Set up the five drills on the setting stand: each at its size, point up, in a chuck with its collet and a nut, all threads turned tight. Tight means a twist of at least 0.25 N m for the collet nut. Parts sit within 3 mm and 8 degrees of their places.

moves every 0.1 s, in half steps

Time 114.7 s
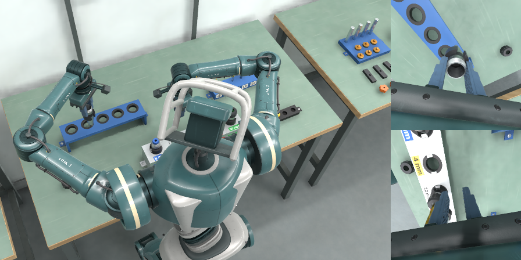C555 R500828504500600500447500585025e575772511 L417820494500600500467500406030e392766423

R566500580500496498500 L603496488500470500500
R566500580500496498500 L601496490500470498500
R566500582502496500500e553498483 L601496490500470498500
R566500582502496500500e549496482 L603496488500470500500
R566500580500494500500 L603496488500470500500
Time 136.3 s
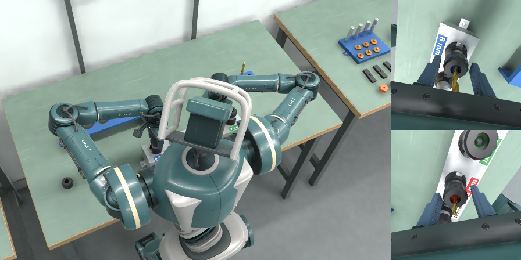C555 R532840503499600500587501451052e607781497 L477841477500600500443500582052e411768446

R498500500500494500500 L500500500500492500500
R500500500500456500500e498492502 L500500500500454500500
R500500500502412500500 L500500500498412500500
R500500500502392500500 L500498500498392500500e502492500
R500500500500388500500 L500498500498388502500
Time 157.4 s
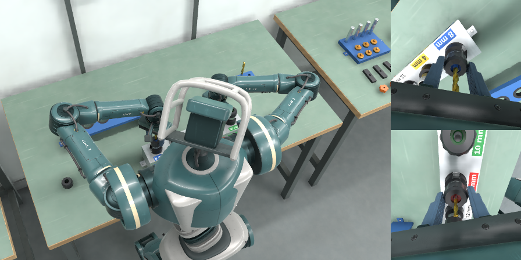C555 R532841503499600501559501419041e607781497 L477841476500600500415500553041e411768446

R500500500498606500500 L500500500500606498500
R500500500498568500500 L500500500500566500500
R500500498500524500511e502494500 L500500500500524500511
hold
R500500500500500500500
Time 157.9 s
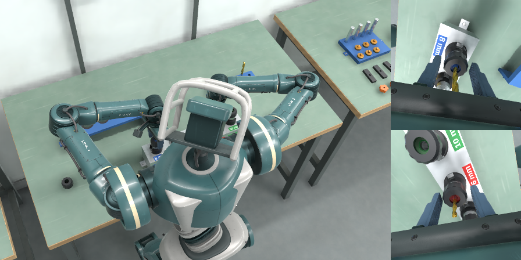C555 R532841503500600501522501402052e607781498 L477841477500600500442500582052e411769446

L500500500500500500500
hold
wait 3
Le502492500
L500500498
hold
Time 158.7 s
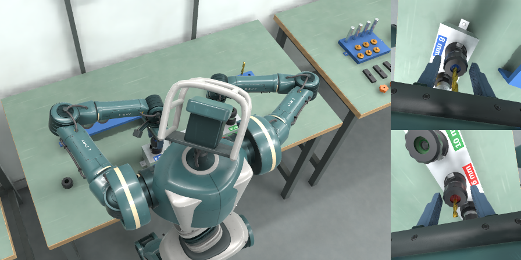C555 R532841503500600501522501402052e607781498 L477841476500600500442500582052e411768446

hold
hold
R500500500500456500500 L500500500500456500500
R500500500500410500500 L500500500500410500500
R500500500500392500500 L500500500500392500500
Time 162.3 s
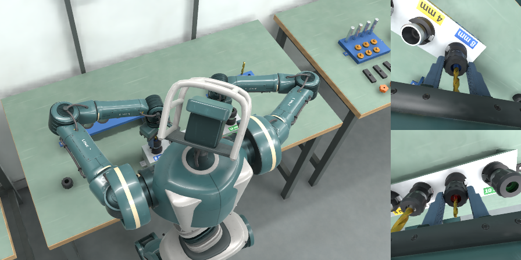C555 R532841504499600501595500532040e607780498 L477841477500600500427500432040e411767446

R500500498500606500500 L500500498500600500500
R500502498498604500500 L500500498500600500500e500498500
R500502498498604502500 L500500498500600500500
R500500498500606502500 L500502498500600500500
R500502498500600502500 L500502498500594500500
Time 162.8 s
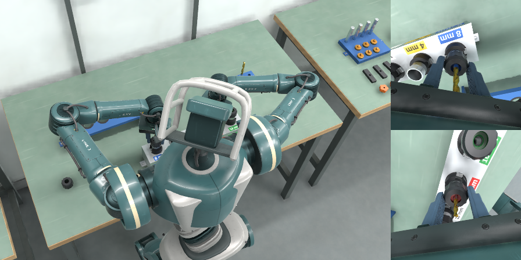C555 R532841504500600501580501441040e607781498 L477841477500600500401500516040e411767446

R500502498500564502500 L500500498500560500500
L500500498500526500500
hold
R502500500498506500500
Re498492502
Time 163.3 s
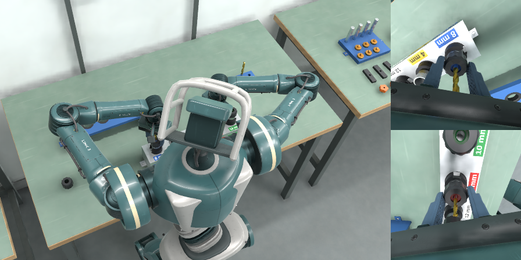C555 R532841503499600501569501428040e607781497 L477841476500600500405500532040e411768446

hold
hold
R502500498500506500510 L500500500500504500510
R502500498500506500508 L500500500500504500508
R500500500
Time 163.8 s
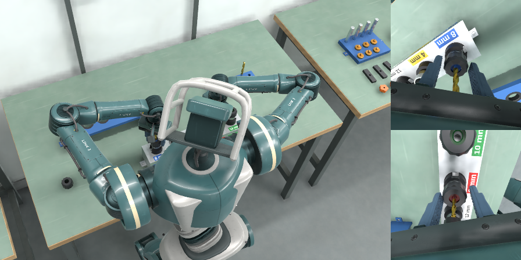C555 R532841503499600501567501426048e608780497 L477841476500600500406500533048e411768446

hold
R500498502500500500506 L500498500500500500506
R500488500500498500500 L500484500500488500500
R500474500500494500500 L500464500500476500500
R500458500500494500500 L500446500498472500500
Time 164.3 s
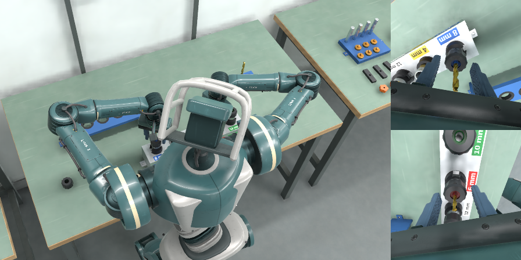C555 R532837503499600501569501428054e607779497 L477836476500600500403500523054e411766445

R500448502500494500500 L500432500498470500500e498458489
R500440502500494500500 L500420502500470500500e501450488
R505438503500494498485 L494416499500470500504e498452483
R530454513500494498500 L468444489500470500500
R560480524500494500500 L437480478500470500500
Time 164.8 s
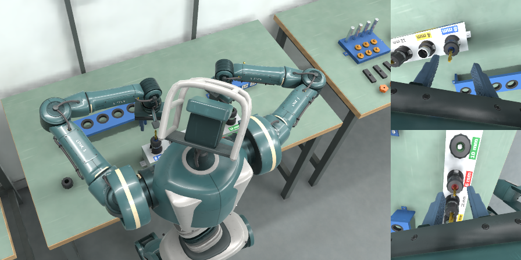C555 R536824505500600501573501432039e610775496 L472819475501600500400501495058e408755440

R583508533500494500500 L417512469500472500500
R593528535500494500500 L411534466500472500500
R594536537500494500500 L409548466498470502500
R594536537500494500500 L411554466498470502500e447524427
R595540535500494498500 L411556466500472500500
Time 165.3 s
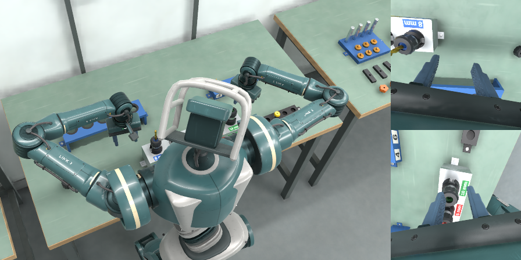C555 R561831515499600500577501436039e626776478 L448829466501600500405501468058e392760422

R593544533500494498500 L413554466500472500500
R589550534500494500500 L413554466500470502500
R585556533500494500500 L411554468500470502500
R585560531500494498500 L411554468500470500500
R585558531500494498500 L411552468500472500500e485522427
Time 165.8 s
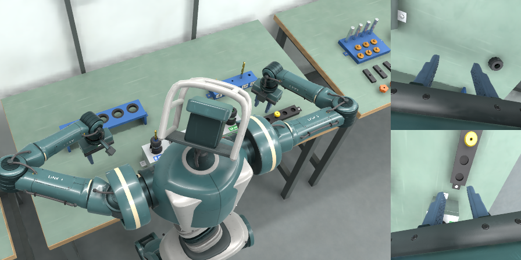C555 R584846524499600500580501440039e632776467 L425844457501600500418501443058e383769400

R585558531500494500500 L411552466500472502500
R583556533500494500500 L411552468500470502500
R570548528500494500500 L411554466500470500500
R555538520502494498500 L413554468500470500500
R530522511 L428548472500470502500
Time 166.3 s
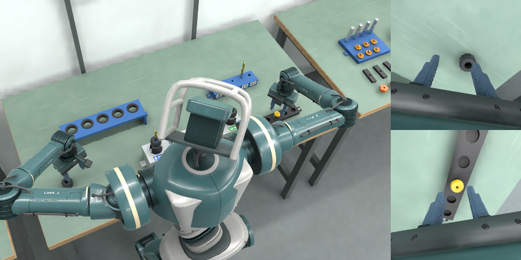C555 R603858531499600500583501445039e632776467 L401858448501600500436501423058e381775382

L445538480500474502500
R500500502500500500500 L470522489500484500500
L489508495500494500500
hold
hold
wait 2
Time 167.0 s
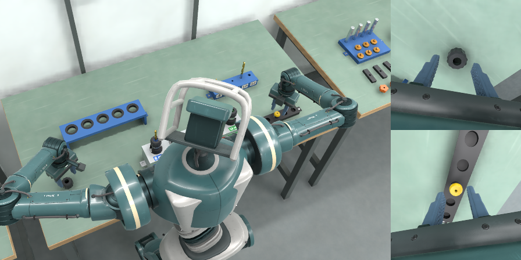C555 R603859531499600500583501445039e632776467 L395862446500600500444500417058e381777379

L502498502
hold
hold
hold
R498514498 L494516499
R498526498 L488530497
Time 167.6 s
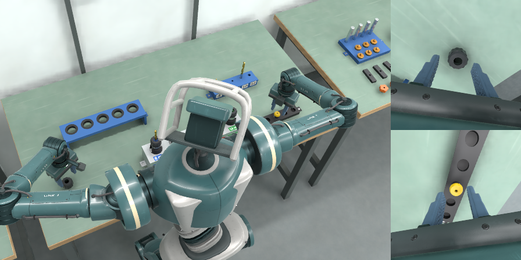C555 R603860531499600500583501445039e632776467 L395863446500600500444500417058e381777379

R498526498 L490534498
R500518498500500500477 L496530499
R502510498 L500524500
R500506500 L500516500500500500473e499498512
L500510500
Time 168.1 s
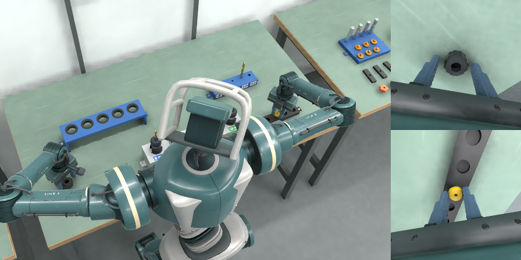C555 R603864531499600500583501445025e632776469 L394870446500600500444500417056e381779382

L500506500
hold
hold
hold
hold
R500494500
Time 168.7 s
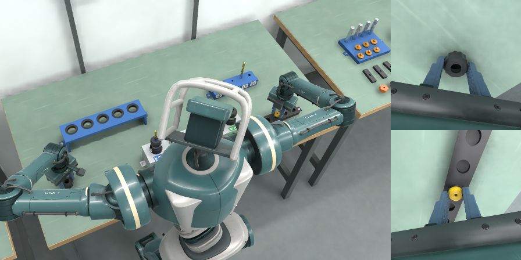C555 R603864531499600500583501445025e631776469 L394871446500600500444500417040e381778382

R500486500
R500474502500492500500
R494464499500484500500
R470454489500480500500e507500487
R442450477500480500500e505502489
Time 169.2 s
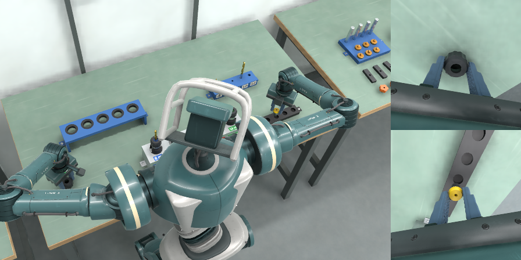C555 R599855529499600500589501455025e633776466 L394871446500600500444500417040e381779382

R423442469500480500500e503500497
R418438465500480500500e499498504
R416438465500480500500e495500513
R413440466500480500500e491502521
R413438466500480500500e488502528
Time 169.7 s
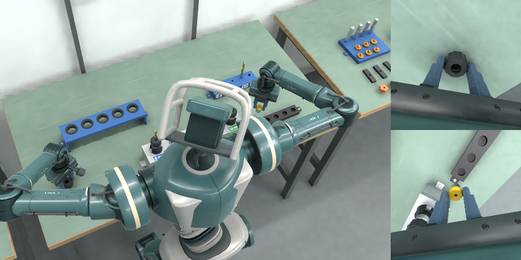C555 R577839520500600501596501472025e632776467 L394871446500600500444500417040e381779382

R414438464498480502500
R414438464498480502500
R414440464500480500500
R412444464500480500500
R410448462498480500500e450490567 Le498500500
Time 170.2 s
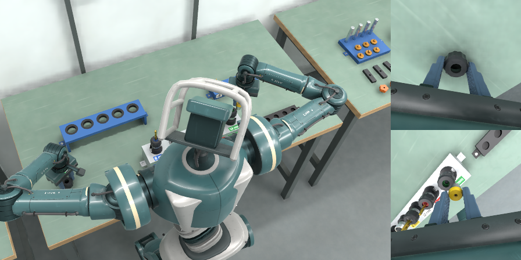C555 R553823510500600501600500491025e625776480 L394871446500600500444500417040e381779382

R408448461498480502500e442482569
R408448463500482500500
R408448463500480500500
R408448463500480502500
R408450461500480502500
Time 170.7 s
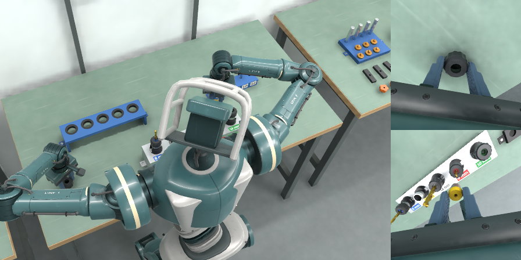C555 R529809499500600501600500509025e605771499 L394871446500600500444500417040e381778382

R408454461500480500500e399464551
R404472460498480500500e394468544
R402496460498480502500e394484536
R419538466500480502500e416510527
R440576474500480500500e436532519
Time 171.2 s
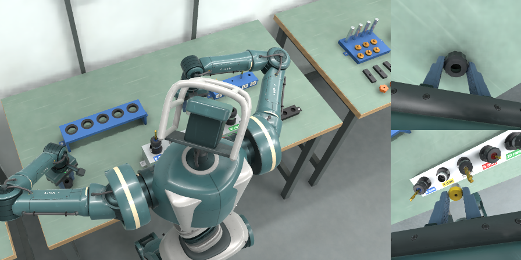C555 R505809489500600500596500528025e578766510 L394871446500600500444500417040e381778382

R453596479500480500500e450542513
R457598480500480502500
R463584482500480502500
R472566488500482502500
R485538495502488500500
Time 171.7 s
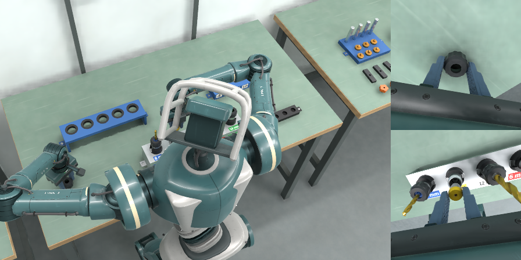C555 R495831485500600500590500544025e566776513 L394871446500600500444500417040e381779382

hold
hold
hold
hold
R502504500498500502500
R502510498
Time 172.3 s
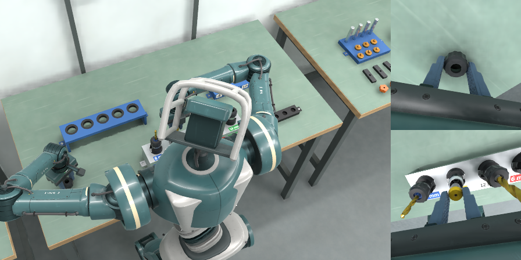C555 R495832485500600500590500545025e566778513 L394871446500600500444500417040e381779382

R502516498
R500520500
R500528500
R500536500
R500530500
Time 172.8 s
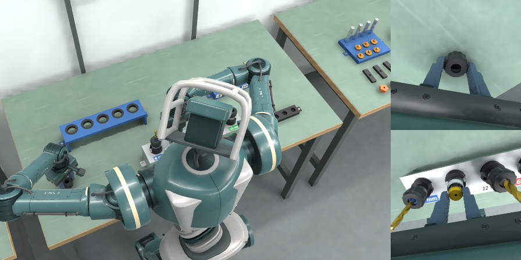C555 R496838485500600500590500544025e566781512 L394871446500600500444500417040e381779382

R500516500
hold
hold
R500504500500500500510
R500504500500500500508
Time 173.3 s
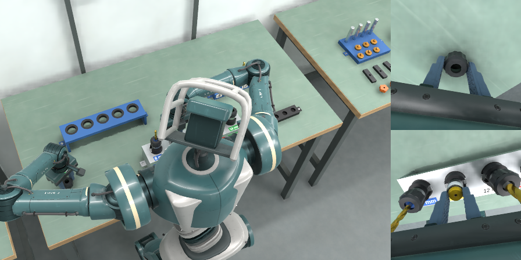C555 R496840485500600500590500544026e566782512 L394871446500600500444500417040e381779382

hold
hold
R500488500500492500506
R500470500500480500500
R503446507500472500488
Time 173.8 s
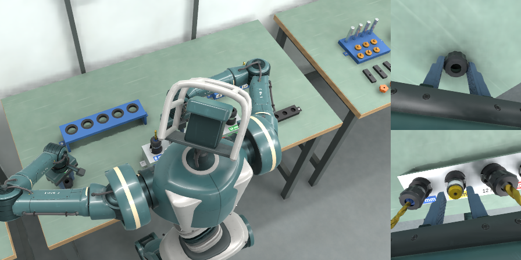C555 R496838485500600500586500551039e566781512 L394871446500600500444500417040e381779382

R510428521500468500500
R513414532500468500500
R517406536500468500500
R526422551500470498500
R537456572500470498500
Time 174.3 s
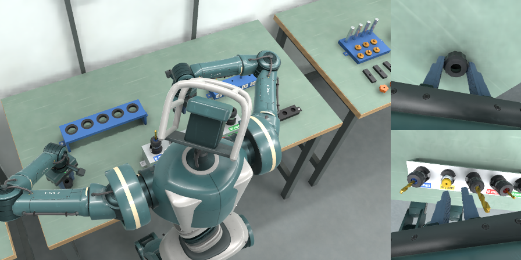C555 R500816493499600500568500573021e573771512 L394871446500600500444500417040e381779382

R546490588500468500500
R549514593500468500500
R550530591500468498500e550512487
R546542590500468498500
R546546588500468500500
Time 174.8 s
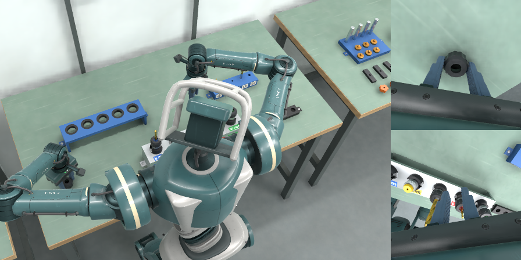C555 R512820517500600499544501590021e587774508 L394871446500600500444500417040e381779382

R546548586500468500500
R546548588502468500500
R546548588502468500500
R546548588502466500500
R546548586502466498500
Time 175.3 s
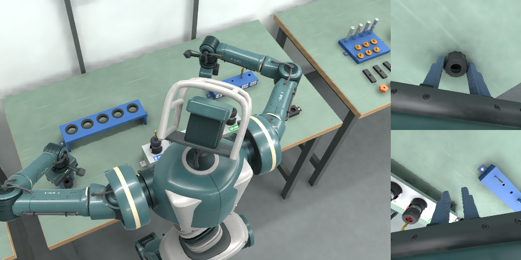C555 R525832541499600499515501599021e592779506 L394871446500600500444500417040e381779382

R546548586500468498500
R546546588500468500500
R540542580502468500500
R533536565502468500500
R522526542502474500500
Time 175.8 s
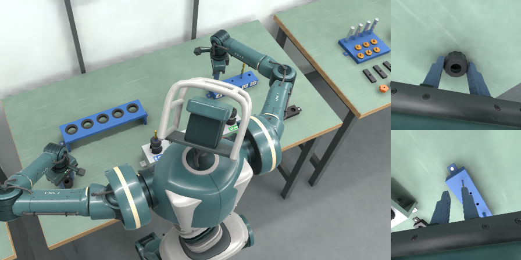C555 R536844562500600499486501599021e588783508 L394871446500600500444500417040e381779382

R508512518
R499502504
hold
hold
hold
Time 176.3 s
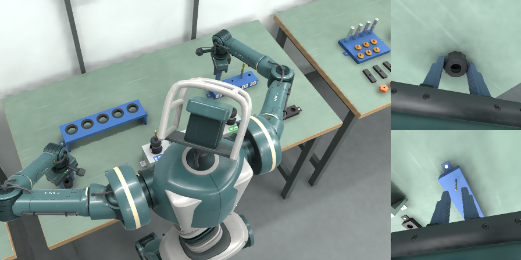C555 R538846565499600500481500598021e587784508 L394871446500600500444500417040e381779382

R500518502
R500536502498498500500
R500540500
R500532500500500500479
R500522500
